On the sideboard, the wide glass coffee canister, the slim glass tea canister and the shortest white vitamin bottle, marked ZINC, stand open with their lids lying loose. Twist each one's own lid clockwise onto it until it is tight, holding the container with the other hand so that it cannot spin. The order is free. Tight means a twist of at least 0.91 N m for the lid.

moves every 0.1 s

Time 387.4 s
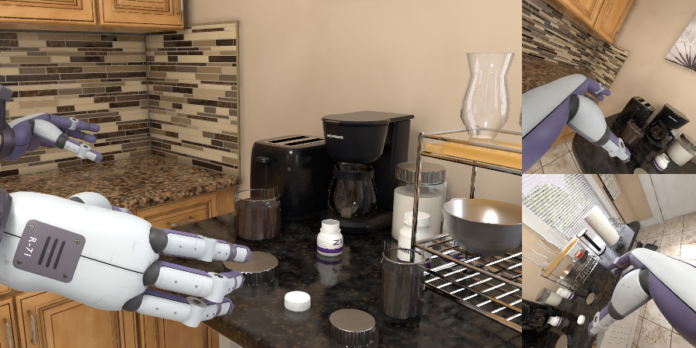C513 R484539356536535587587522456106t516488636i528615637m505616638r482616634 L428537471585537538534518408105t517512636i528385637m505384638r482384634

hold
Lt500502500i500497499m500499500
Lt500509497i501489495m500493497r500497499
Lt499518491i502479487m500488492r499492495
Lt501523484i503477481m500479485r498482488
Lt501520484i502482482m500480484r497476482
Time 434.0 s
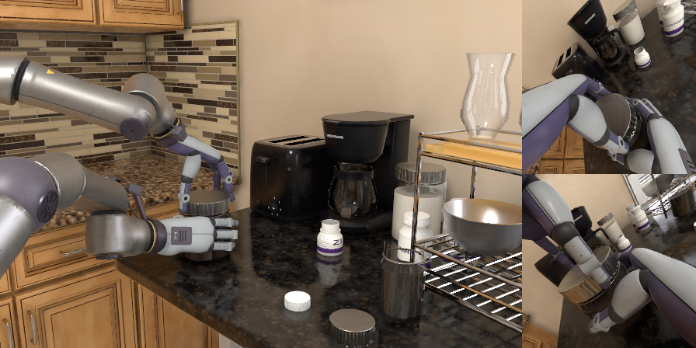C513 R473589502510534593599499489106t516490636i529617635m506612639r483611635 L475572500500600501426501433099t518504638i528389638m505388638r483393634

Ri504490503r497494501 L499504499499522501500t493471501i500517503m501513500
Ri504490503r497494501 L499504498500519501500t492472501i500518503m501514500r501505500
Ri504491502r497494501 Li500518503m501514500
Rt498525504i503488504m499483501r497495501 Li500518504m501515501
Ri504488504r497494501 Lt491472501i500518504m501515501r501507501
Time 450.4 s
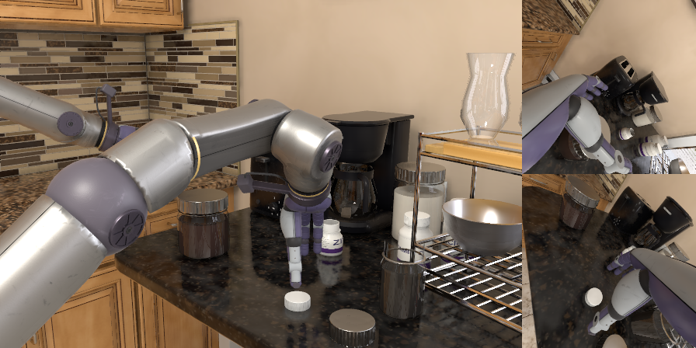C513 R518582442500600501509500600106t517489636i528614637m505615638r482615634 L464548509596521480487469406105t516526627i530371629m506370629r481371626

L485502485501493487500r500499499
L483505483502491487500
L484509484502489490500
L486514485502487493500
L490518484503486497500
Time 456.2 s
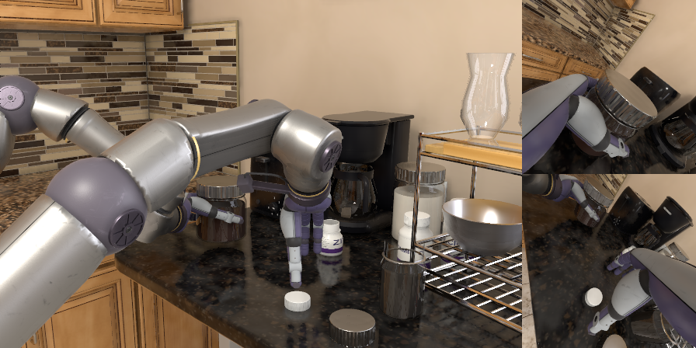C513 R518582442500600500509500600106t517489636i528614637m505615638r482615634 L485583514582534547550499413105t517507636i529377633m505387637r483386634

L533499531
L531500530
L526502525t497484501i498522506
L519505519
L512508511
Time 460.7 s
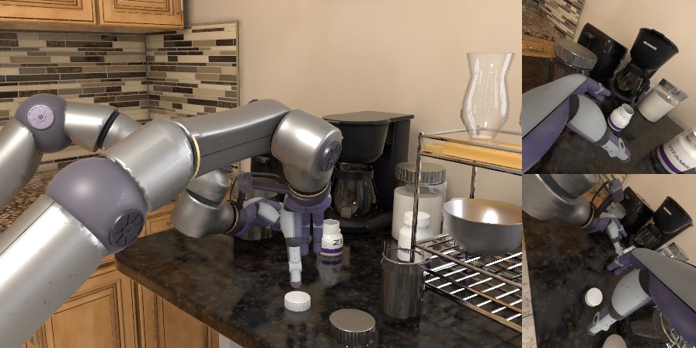C513 R518582442500600500509500600106t517489636i528614637m506615638r482615634 L523585492590542510511500401105t516512636i528385637m505384638r482384634

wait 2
Rt500499500i500501500r501492501
Rr503464499
Ri500501500m500501500r506435483
Rr505433465
Rr503454459
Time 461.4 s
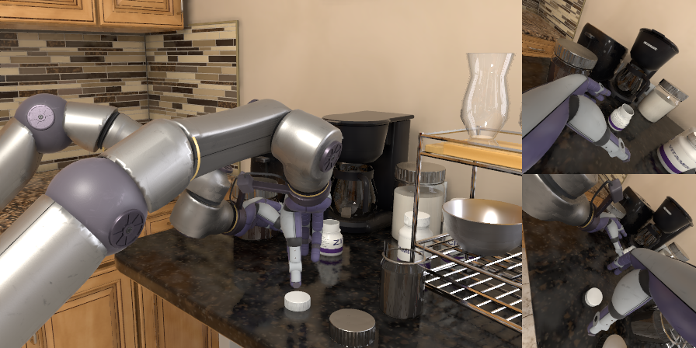C513 R518582442500600500509500600106t517488636i528615637m506615638r488551619 L523585492590542510511500401105t516512636i528385637m505384638r482384634

Rt500499500r501482477
Rr500494490
Rr500497492
Rr500498493
Lr501508502
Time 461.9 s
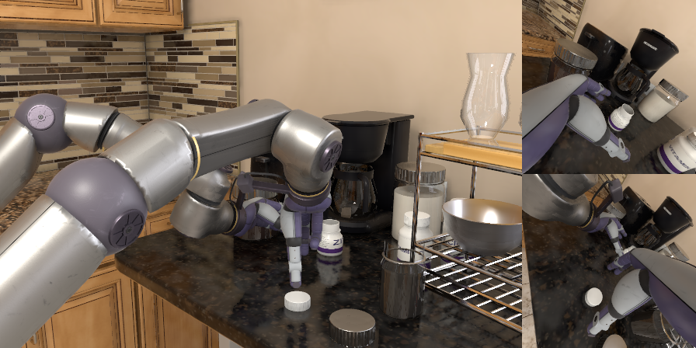C513 R518582442500600500509500600106t517487636i528615637m506616638r489531589 L523585492590542510511500401105t516512636i528385637m506384638r482384634

Lr503532501
Lr505563484
Lr506571459
Lr503547462
hold
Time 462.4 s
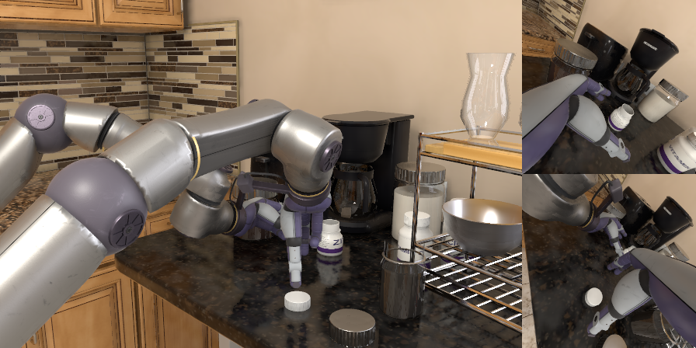C513 R518582442500600500509500600106t517487636i528615637m506616638r489531588 L523585492590542510511500401105t517512636i528385637m506384638r489463602

Lr500505490
Lr500503491
R500504500t500507501i499495501m500494500 L501500502t500495501i499505501m500506500
R500511501t500513501i499489501m500489500 L502500506t500489501i499511501m500511500
R501519502t500513501i499487500m500488500 L502501510t500488501i499513500m500512500
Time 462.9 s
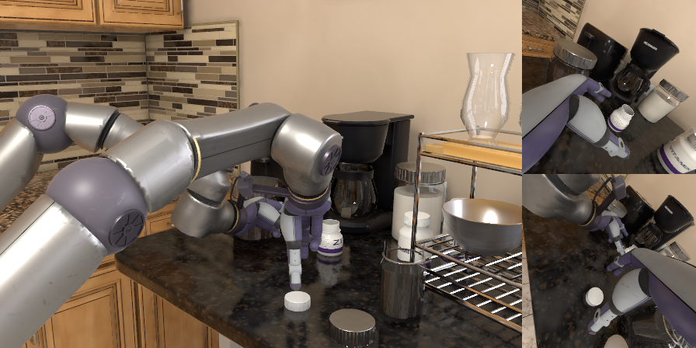C513 R518584442500600500509500600101t517493636i528609638m506610638r489531588 L523585493590542510511500401099t517507637i528391638m505390638r489469588

R501524502i499489500m500488500 L502501512t500488500i499510500m500512500
R501525501i499490500m500488500 L502501512t500499500i500498500m500501500
R500522501t500503498i499490500m500489500 L502501511t500492500i500503500m500505499r500501498
R500517501t500502500i500497500m500495500 L501501508t500498500i500502500m500502500r500501500
R500511500t500505500i500496500m500495500 Lt500497500m500505500
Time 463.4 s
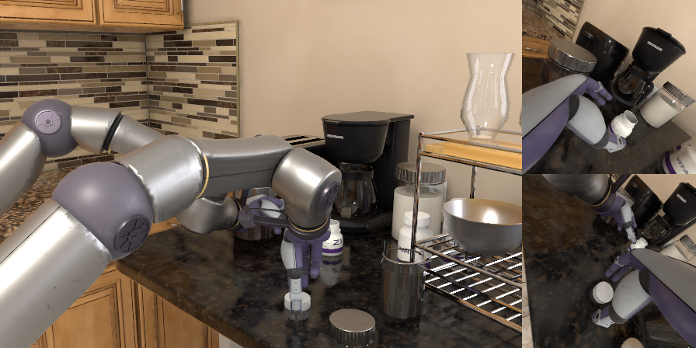C513 R518596443500600500509500600073t517504637i526593638m506593638r489531588 L524585499590542510511500401077t517494637i527400638m506401637r489470587

R500506500t500505500i500496500m500495500 Li500503500r500500501
R500503500m500495500 L500500500t500492500m500504500r500500499
Rt500504500i500496500m500495500 Lt500481499i499508500m500509499r500501495
Rt500505500i500495500m500495500 Lt500501500i500499500m500501500r500499500
Ri500495500m500495500 Li500499500m500497501r500499502
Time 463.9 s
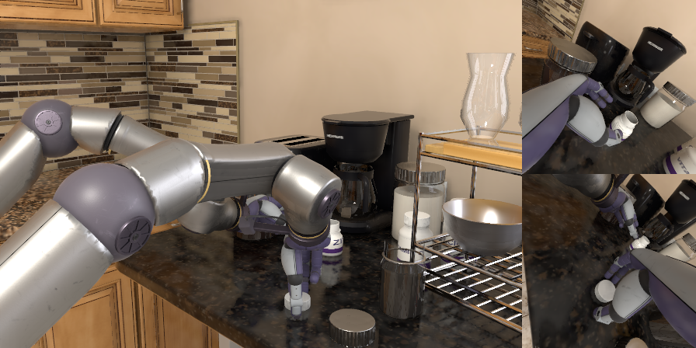C513 R518598443500600501509500600061t517510637i526589638m505586638r489531588 L524585499590542510511500401059t517483637i526406638m506408637r489470585

Rt500505500i499495500m500495500 Lm500495501
Rt500505500i499494500m500495500 Lr500500501
Rt500505500i499494500m500495500
Rt500505500i499494500m500495500
Rt500505500i499494500m500495500
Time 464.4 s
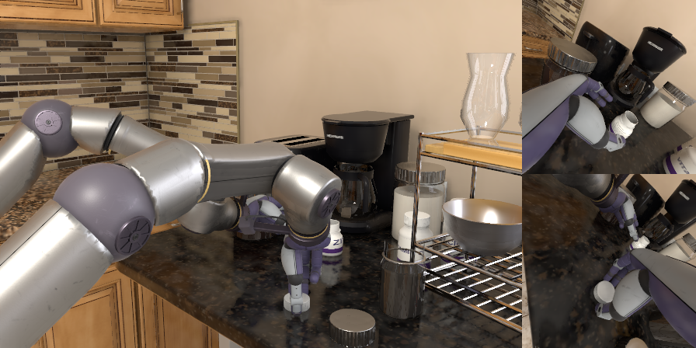C513 R518597443500600500509500600044t517518637i525579638m505578638r489531588 L524585499590542510511500401073t517494637i527403638m506404638r489469588

R500498500t499505500i499494500m500495500
R500494500t499505500i499493500m500495500
R499487499500499500500t500502500i500498500m500499500
R499481497500498500500t501513498i500494498m500495498r500499497
R497477493499496500500t503525494i499488496m500490495r500498495
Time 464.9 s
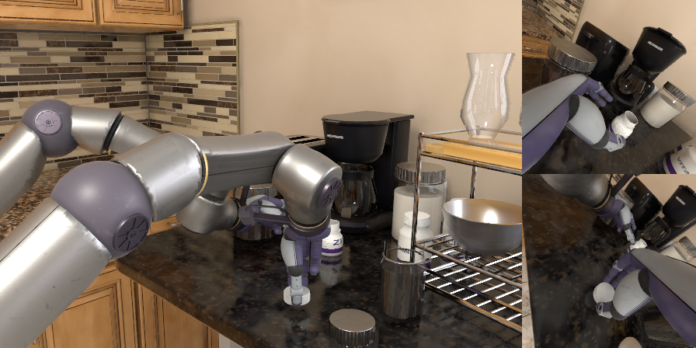C513 R518592442500600501508499600037t516520637i525574639m505574638r489531588 L524585499590542510511500401073t517494637i527403638m506404638r489469588

R494475486499492500500t503532491i499484495m500486494r500498495
R491475479500488500500r500499495
R490476473500485500500t502532491i499482494m500485494r500499495
R488477471500483500500t502531491r500499495
R489479472500484500500r500499495
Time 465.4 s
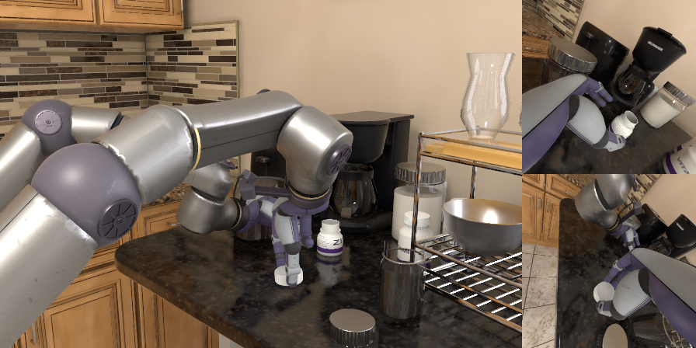C513 R513579431501600501485500599035t517522637i524574638m505572637r489528579 L524585499590542510511500401073t517494637i527403638m506404638r489469588

R491483477499487501500r500499495
R494488484499491501500r500499495
R496494491499494501500r500500495
hold
hold
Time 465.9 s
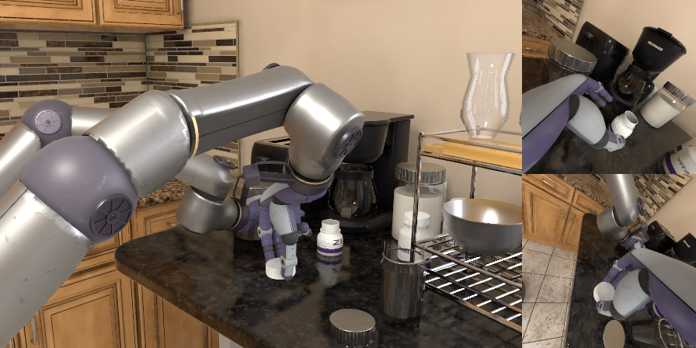C513 R510573424500600500470500595035t517522637i524574638m505572637r489527572 L524585499590542510511500401073t517494637i527403638m506404638r489469588

R500500500
hold
L503503500
L509508501
L515513502
